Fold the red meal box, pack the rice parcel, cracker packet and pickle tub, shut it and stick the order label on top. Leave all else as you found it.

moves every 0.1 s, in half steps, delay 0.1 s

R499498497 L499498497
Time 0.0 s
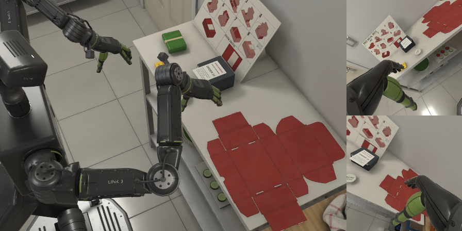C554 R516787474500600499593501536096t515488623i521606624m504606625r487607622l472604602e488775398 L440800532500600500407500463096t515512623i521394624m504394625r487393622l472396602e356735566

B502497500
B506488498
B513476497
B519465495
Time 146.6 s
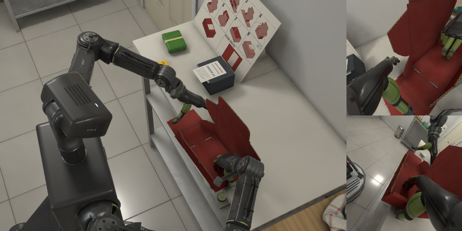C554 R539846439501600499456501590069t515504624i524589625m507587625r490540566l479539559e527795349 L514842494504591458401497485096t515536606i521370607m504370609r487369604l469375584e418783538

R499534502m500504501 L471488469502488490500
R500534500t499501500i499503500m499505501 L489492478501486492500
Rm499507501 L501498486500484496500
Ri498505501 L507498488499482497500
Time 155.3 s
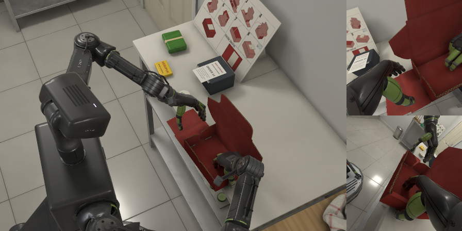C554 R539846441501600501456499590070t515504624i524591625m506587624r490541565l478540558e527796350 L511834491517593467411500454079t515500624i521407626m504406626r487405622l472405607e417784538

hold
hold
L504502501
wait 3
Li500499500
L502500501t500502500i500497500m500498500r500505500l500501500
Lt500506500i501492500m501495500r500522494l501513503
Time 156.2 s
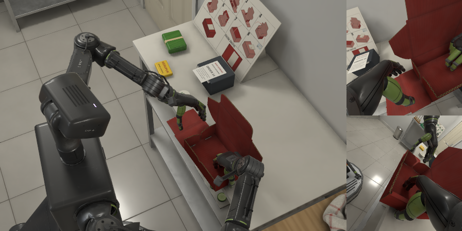C554 R539846441501600501456499590070t515504624i524591625m506586624r490541565l478540558e527796350 L512835491517593467411500454079t515500624i521407626m504406626r487405622l472405607e417784538

Lt500510499i502492499m502491500r502550471l505541497
Lt500510499i502492499m502490500r502547453l507555473
Lr503527453l505540455
Ll502516460
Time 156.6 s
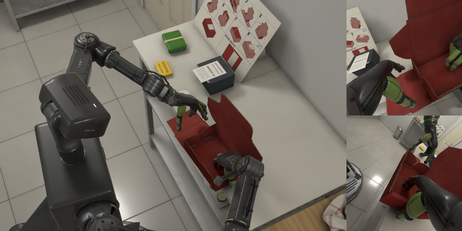C554 R539846441501600501456499590070t515504624i524591625m506586624r490541565l478540558e527796350 L512835491517593467411500454096t515510624i523399626m506398626r489454595l477446603e417784538

Ll500500479
Li500499500l501499495
Lr500500499l501500498
Lr500500499l501500498e496514499
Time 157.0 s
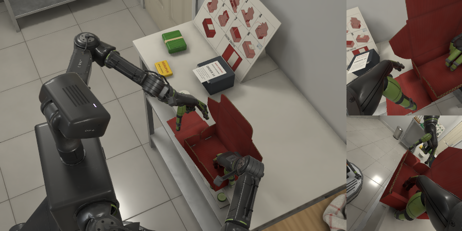C554 R539846441501600501456499590070t515504624i524591625m506586624r490541565l478540558e527796350 L512835491517593467411500454096t515512623i523394624m506394626r490460567l479462562e417784538

Le493528497
Le493532495
Ll500499499e493532495
Le494534493
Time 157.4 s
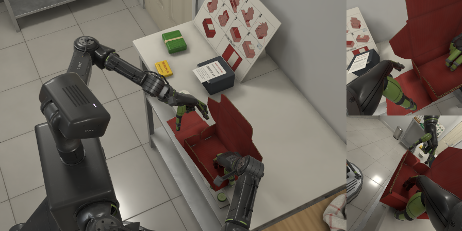C554 R539846441501600501456499590070t515504624i524591625m506587624r490541565l478540558e527796350 L511835491517593467411500454096t515512623i523394624m506394626r490460566l479462561e416788537

Le494532493
L503498499e497536490
Le496542488
L502500501e494544487
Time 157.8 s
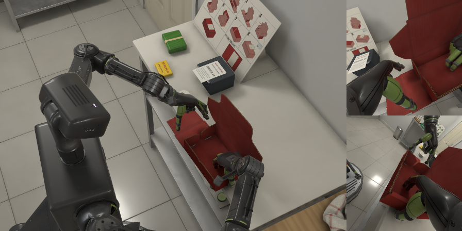C554 R539846441501600501456499590070t515504624i524591625m506586624r490541565l478540558e527796350 L512835491517593467411500454096t515512623i523394624m506394626r490460566l479461560e415796536

Le496546483
Le500552478
L503500499501500498500e502556473
L503500499e501560470
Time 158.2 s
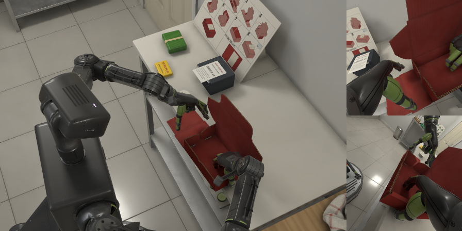C554 R539846441501600501456499590070t515504624i524591625m506586624r490541565l478540558e527796350 L511835491517593466411500454096t515512623i523394624m506394626r490460566l479461560e415806532

Le505560465
L502500501e509562461
Le514564454
L500498500503502499500t500487502i500507501m500506500e511556455
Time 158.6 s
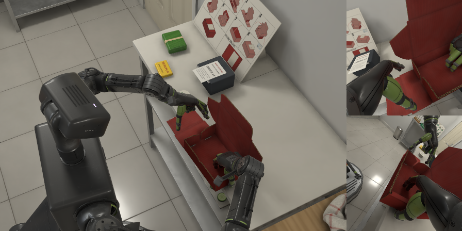C554 R539846441501600501456499590070t515504624i524591625m506586624r490541565l478540558e527796350 L512835491518592466411501454096t515512623i523394624m506394626r490460566l479461560e415819524

L496490499509512495500t500482502i500512501m500511500e495524479
L490484498515524489500i500513500m500511499e479494505
L487480499516530487500t500494500i500511500m500511500
L487482499514530486500t500496500i500505500m500505500
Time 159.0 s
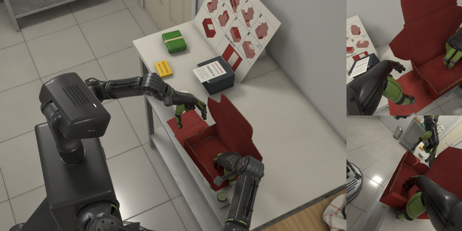C554 R539846441501600501456499590070t515504624i524591625m506587624r490541565l478540558e527796350 L511833491519593469408505460081t515499625i523404626m506402626r490460566l479461560e414825520

L487484501513530484500i500504500m500505500
L487488501513530484500t500497500i500501500m500501500
L486488503513530484500t501490500i500505500m500504500r500500498l500500498
L485490505512530485500t500497500i500502500m500502500r500500499l500500499
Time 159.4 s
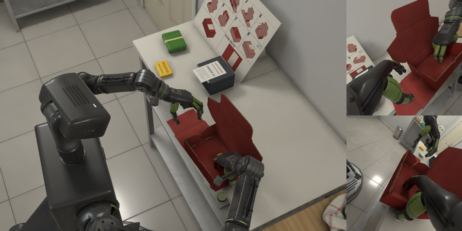C554 R539846441501600501456499590070t515504624i524591625m506587624r490541565l478540558e527796350 L507829491524594475403521486067t515493625i523412625m506411625r490460566l479461560e406820523

L484492507510530485500t500491499i500506500m500506499r500500498l500500498
L484494509510530485500t500506500i500498500m500501500r500500501l500500501
L483496510511530483500t500506500e462476502
L485496511509532482500e467484497
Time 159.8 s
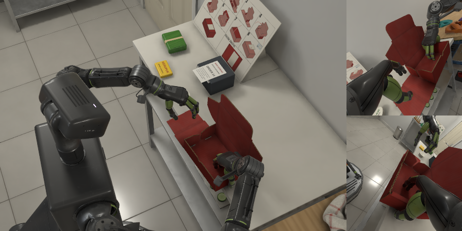C554 R539846441501600501456499590070t515504624i524591625m506587624r490541565l478540558e527796350 L503827493530593477406533511055t515486624i523417625m506415625r490460564l479461558e397813526

L482496512508532484500
L483498515508530484500
L484502517506530485500
L487506523503532486500
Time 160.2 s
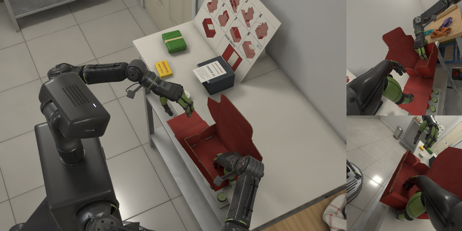C554 R539846441501600501456499590070t515504624i524591625m506587624r490541565l478540558e527796350 L500826495536590476415542532065t515493625i523413625m506414625r490460566l478461560e390811525

L489510528499534487500
L491514529497534486500
L492520531496534488500
L495528530496532490500
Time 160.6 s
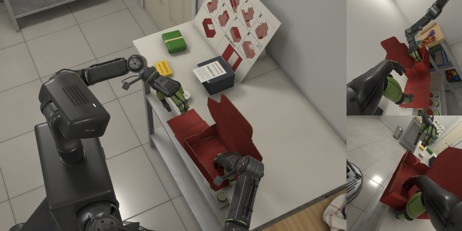C554 R539846441501600501456499590070t515504624i524591625m506587624r490541565l478540558e527796350 L496828501540585466433553553065t515493625i523413625m506414625r490460566l478461560e392817521

L497542523494524493500
L499556513497514497500
L500562504498506499500
L504558495500502500500
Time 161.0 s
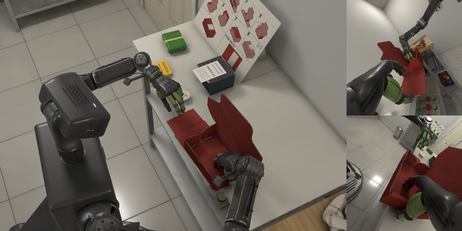C554 R539846441501600501456499590070t515504624i524591625m506586624r490541565l478540558e527796350 L495836506539581456447559561065t515493625i523413625m506414625r490460566l478461560e398822519

L512536481
L518514471
L521498468
L521482469
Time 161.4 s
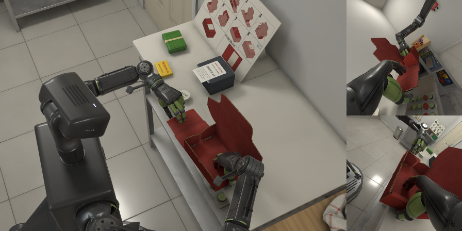C554 R539846441501600501456499590070t515504624i524591625m506587624r490541565l478540558e527796350 L497845502539581455448559562065t515493625i523413625m506414625r490460566l478461560e399827516

L515452478e504484517
L511428483
L515418478
L522420472t501497500
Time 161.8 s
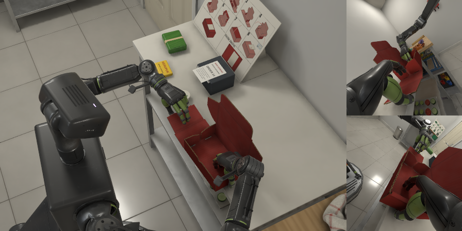C554 R539846441501600501456499590069t515504624i524591625m506586624r490541565l478540558e527796350 L500836497538581455448559562067t515496624i523413625m506414625r490460566l478461560e401824519

L529426464t500497500
L537434456t500497500
L542444448t500497500e552500505
L546456443
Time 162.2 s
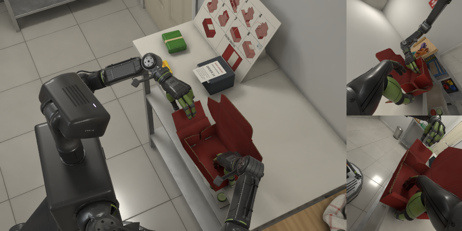C554 R539846441501600501456499590070t515504624i524591625m506586624r490541565l478540558e527796350 L505821491538581455448559562066t515494624i523413625m506414625r490460566l478461560e408820523

L550466438
L550478434t499497500
L549494425
L544508432t499493500
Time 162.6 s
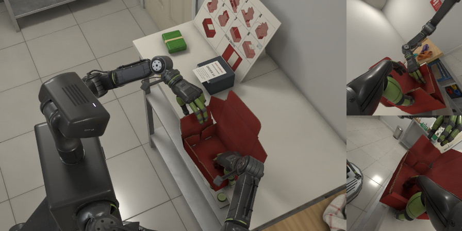C554 R539846441501600501456499590069t515504624i524591625m506586624r490541565l478540558e527796350 L515812477537582456448558562068t516496624i523413625m506414625r490460566l478461560e421820523

L524506460
L503496493497500497500
L475476525495502496500
L457462550495504496500
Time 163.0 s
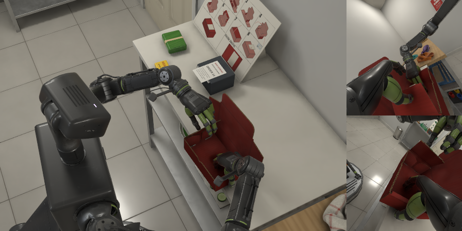C554 R539846441500600501456499590070t515504624i524591625m506587624r490541565l478540558e527796350 L521813467538581455448559562064t514493624i523413625m506414625r490460566l478461560e428823520

L452472567497506497500
L454492578498508499500t501499500
L459508587499508502500t501500500
L463518588499506502500t501502500
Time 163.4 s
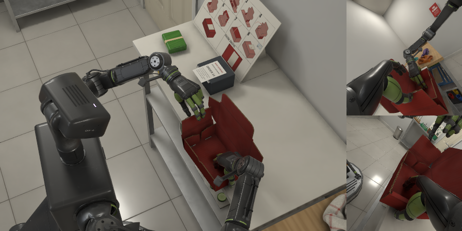C554 R539846441501600501456499590070t515504624i524591625m506587624r490541565l478540558e527796350 L511807481538579452452562562062t514490624i523413625m506414625r490460566l478461560e418819524

L463528587501506503500t500503500
L462536584
L465544578503502503500
L464552574503502503500
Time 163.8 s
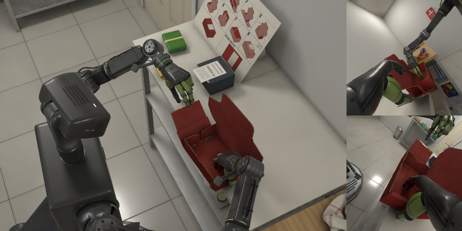C554 R539846441500600501456499590070t515504624i524591625m506587624r490541565l478540558e527796350 L502812499536579450454562564064t515492624i523413625m506414625r490460566l478461560e410818525

L465562566505502504500
L470566555507502505500
L480560535513500510500
L493550512518500514500
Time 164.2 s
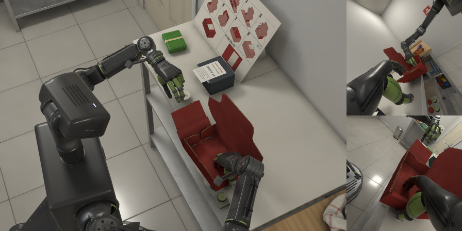C554 R539846441501600501456499590070t515504624i524591625m506586624r490541565l478540558e527796350 L495825514534581452454559566064t515493624i523413625m506414625r490460566l478461560e406819524

L510538487
L520528471e505506498
L515514478502500501500e503504499
L506504491
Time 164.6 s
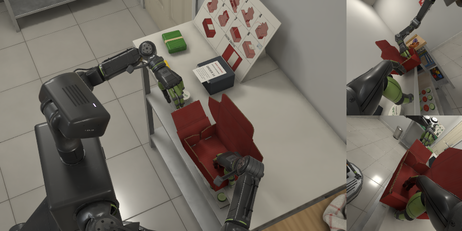C554 R539846441501600501456499590070t515504624i524591625m506586624r490541565l478540558e527796350 L495835513529586459450551570064t515493624i523413625m506414625r490460566l478461560e405819524

hold
hold
L509500488488502493500
L517500474476502484500
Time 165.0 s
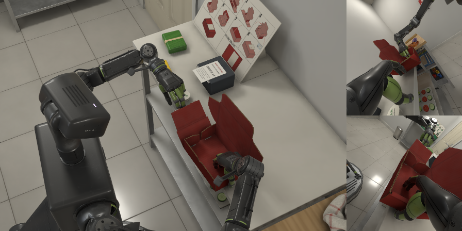C554 R539846441501600501456499590070t515504624i524591625m506586624r490541565l478540558e527796350 L496835512529587459450550571064t515493624i523413625m506414625r490460566l478461560e405819524

L520496465473502481500
L523492458472504483500
L525486452476504484500
L526484450481504488500
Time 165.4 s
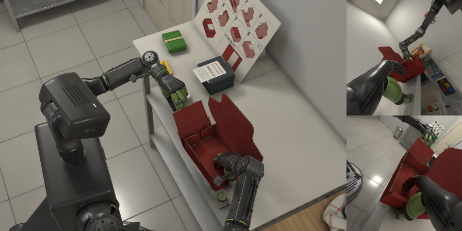C554 R539846441501600501456499590070t515504624i524591625m506586624r490541565l478540558e527796350 L500834504539573443459569560064t515493624i523413625m506414625r490460566l478461560e409827517

L528484451485502490500
L530486452487502490500
L533490451490502494500m501499500
L533494451494504498500
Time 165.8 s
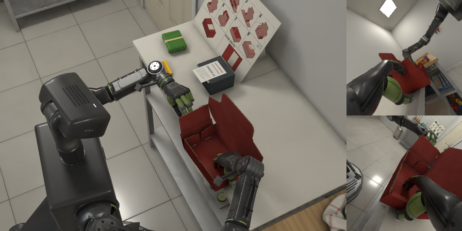C554 R539846441501600501456499590070t515504624i524591625m506586624r490541565l478540558e527796350 L506830493543562434467579552064t515493624i523413625m506414625r490460566l478461560e413833512

L533496451500506500500e524506493
L532498452504506501500e527500498
L529500453510504506500i501499500
L528502455514500508500m499500500
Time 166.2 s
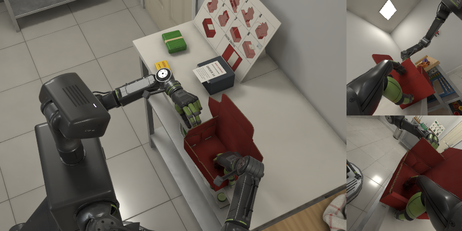C554 R539846441501600501456499590070t515504624i524591625m506586624r490541565l478540558e527796350 L512829482541561431470580552064t515493624i523415625m507413625r490460566l478461560e419835509

L518502471510500506500
Lm499498501
hold
Lm500498501
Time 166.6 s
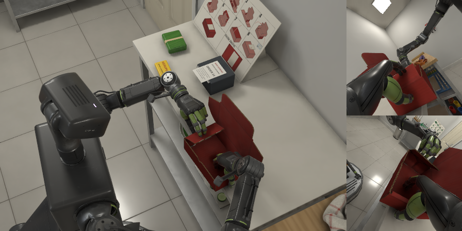C554 R539846441501600501456499590070t515504624i524591625m506587624r490541565l478540558e527796350 L516829476537567436467574558064t515493624i524413625m506415625r490460566l478461560e422834510

L503502499502500501500t500493500i500506500m500505500
L503502497510500506500t500488500i500512500m501512500
L505504498519500512500i499512500
L505506498525500514500t501491499i499504500m500506499r500500499l500500499
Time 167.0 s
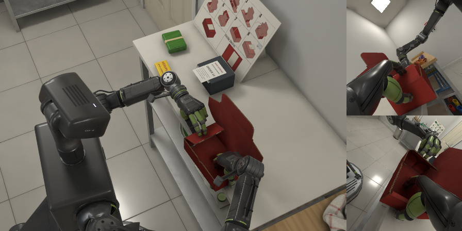C554 R539846441501600501456499590070t515504624i524591625m506587624r490541565l478540558e527796350 L516830476536569438466572560055t515487624i524419625m506416626r490460566l478461560e423834511

L504506495526500515500t502478496i499509499m499512497r500500497l501500497
L504508495525498514500t503466489i499516496m499518494
L504508495525498514500t502474492i499515497m500516496r500500497l501499497
L506504491525500514500t499511502i501496501m500496502r500500502l500500502
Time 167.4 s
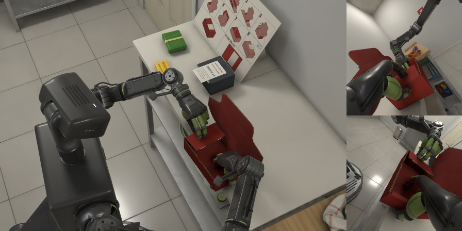C554 R539846441501600501456499590070t515504624i524591625m506586624r490541565l478540558e527796350 L516832476528583452458556572026t516471622i523430625m506429623r490460563l479461557e425828516

L507504488523500513500t499517503i501489502m500489504r500500502l500500502
L507506488523500513500t498519503i501487502m500487504
L507508492525500514500t499509501i500495500m500493502r500500502l500500501
L507508494525500514500t500499500i500501500
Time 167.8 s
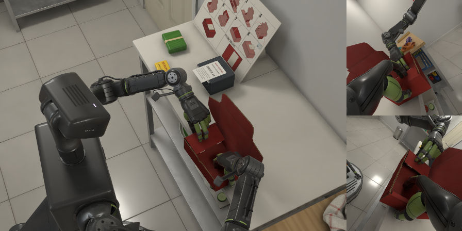C554 R539846441500600501456499590070t515504624i524591625m506587624r490541565l478540558e527796350 L517833475519593468453537580043t515482624i524425625m506424625r490460565l479461559e430823520

L505510493525500514500
L504514495524500516500m500501501
L504518495522500515500m500503500
L503526497523500513500t500499500i500501500m500504499
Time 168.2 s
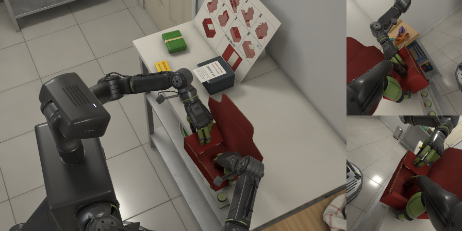C554 R539846441501600501456499590070t515504624i524592625m506587624r490541565l478540558e527796350 L517836475509599486450516585044t515482625i524425625m506421626r490460566l479461559e437820521

L503528497522500511500m500504499
L503518499512500507500m500503499
Li500502500
hold
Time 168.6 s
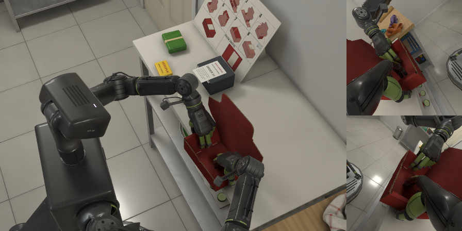C554 R539846441500600501456499590070t515504624i524592625m506587624r490541565l478540558e527796350 L517840474501600500450500587041t515481625i524425625m506425625r490460566l479461559e442818520

hold
L499502504t500495500i499500500
L498502506m501500500
L497502507t500495500i500499500m501500500
L496502509t500495500m500501500
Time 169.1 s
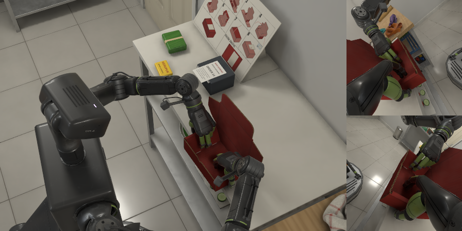C554 R539846441500600501456499590070t515504624i524592625m506587624r490541565l478540558e527796350 L517840475501600500450500587037t515477625i523425625m507425625r490459566l479461559e442818520

L496502511t500495500m499500500
L496502511t500495500
L495502513t500493498i500504499m500505499r500501499
L495502513t500495498r500501498l500500499
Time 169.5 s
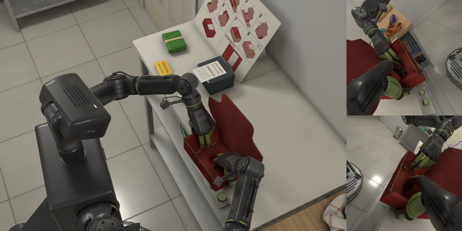C554 R540846440500600502456499590070t515504624i524592625m506587624r490541565l478540558e527796350 L517840475501600501450500587035t515474625i524424625m506424626r490459567l479461559e441818520

L495500513t500494498i499506499m500507498r500500498l500500498
L494500515t501493499
L494498515t501493499i499505500m500505499r500500498l501500498
L494498509t500498499i500502500m500502500r500501498
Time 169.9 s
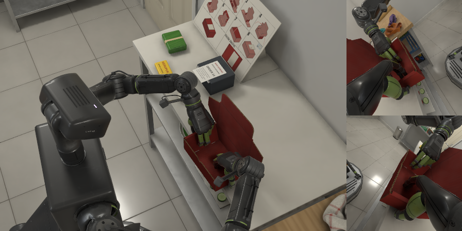C554 R540846440501600501456499590070t515504624i524592625m506587624r490541565l478540558e527796350 L516839477500600501450500587025t515468623i523427625m506428624r490458565l478461557e440817521

L498496506496500499500t500499500i500503500m500503500
L499494504494500498500
L499492504494500498500
L499492504493500497500t500499500i500503500m500504499
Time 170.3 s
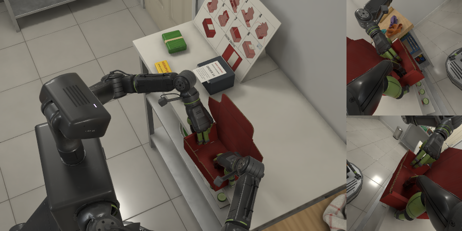C554 R539846441500600501456499590070t515504624i524592625m506587624r490541565l478540558e527796350 L515839477501600499450502587023t516466623i523428625m506428625r490459563l479461556e439817521

L500492504493500495500
L500492504495500496500t500499499i500504499m500504499
L499494502496500499500t500498499i500504499
L499496502
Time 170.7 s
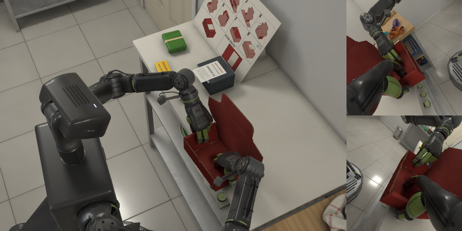C554 R539846441500600501456499590070t515504624i524592625m506587624r490541565l478540558e527796350 L515838477503600495450506587021t516465623i524429625m506429625r490459563l479461556e438818522

L501498503498500499500t500498500m500504499
Lt500497500i500504500
Lt500496499m500505499r500500499
R500500500500500500500 L500500500500500500500t500495498i499505499
Lt500493498i499506499m500506499l500499499
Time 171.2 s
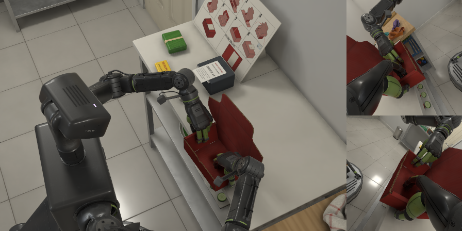C554 R539846441500600502456498590070t515504624i524592625m506587624r490541565l478540558e527796350 L515837477504600494450507587018t516464623i524430625m506431625r490459563l479461556e438818522

R499500502 Lt500492498i499506499r500500499
Lt501491498m500505499
Lt501489497i499506499m499506498r500500499
R497508497494500498500 L498496499498500499500t501488496i499507498m499507497r500500499l500500499
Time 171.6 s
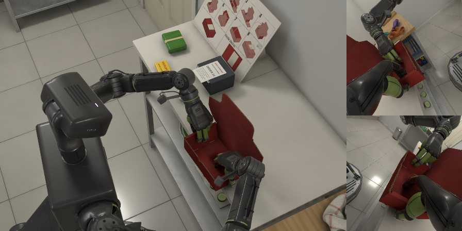C554 R540846441500600502457498590069t515504624i524591626m506586625r490541565l478540558e527796350 L516838478503600494450507587015t516462623i523433625m507433625r490459562l479460555e437818522

R497524492489498496500 L497492501495500496500t501487495i499508498m499508497
R496534490486498497500 L497490501491498494500t502486495i500509498m500509497r500499499
R496536490 L497492501491500496500t502485494r500499499
R496536490488498497500 L500492500493500497500t503483493i499509497m500509497
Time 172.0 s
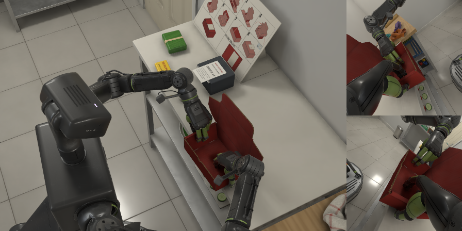C554 R540846441501600501456500590070t515504624i524592625m506587624r490541565l478540558e527796351 L515837477506599490450512586013t515462623i523434625m506434625r490459561l478460555e436818522

L500492500495500496500t503481493i499510497m500510497r500500499
L500492500497500497500t503480492l500499499
L500492500t503479491i499510497m499510496r500500499
Lt503477490i498511497m499511496
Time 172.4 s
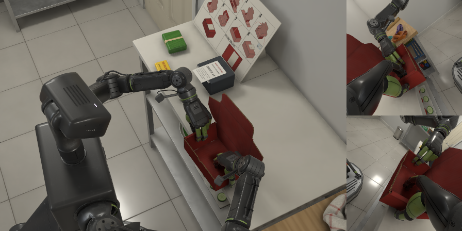C554 R540846441500600501456499590070t515504624i524592625m506586624r490541565l478540558e527796351 L515837478508599487450515585012t516462623i524435625m506435625r490458559l478459554e434819522

Lt503476489i498512496m499512495r500500499
hold
Lt504474488i498513496m500513495r500499499l501500499
Lt504473487m500514494
Lt504472486i498514496r499499499l500500499
L500492500498500499500t504470485i499515495m499515493
L500492500496500499500
Lt504468484i498516495m499516493r500500499
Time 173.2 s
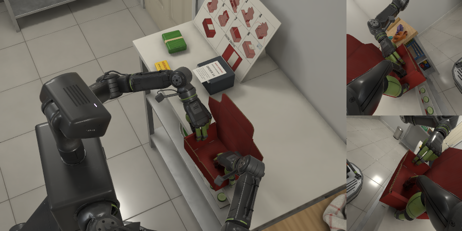C554 R540846441500600501456499590070t515504624i524592625m506586624r490541565l478540558e527796351 L515837478508599486451516585011t516462623i524436625m507435625r490457558l478459553e434819522

L498492499497500497500t504467483l500499499
Lt505466482i497517494m499517492r500500499
L500492500498500499500
Lt505465480i498518493m498518491r500500499
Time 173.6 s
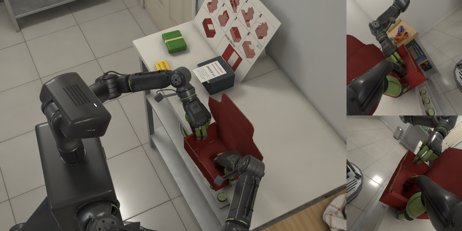C554 R540846441500600501456499590070t515504624i524592625m506586624r490541565l478540558e527796351 L515837478509598484451518585011t516461623i524436625m507435625r490457557l478458552e433819522

L501492498498500499500
hold
hold
hold
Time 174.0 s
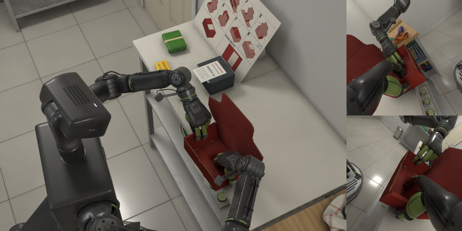C554 R540846441500600501456499590069t515504624i524592625m506586624r490541565l478540558e527796351 L515837478509598483451519585010t516461623i524436625m505436625r490457557l478458551e433820522

hold
hold
Li497515494m500515493r500499499l501500499
L501492498
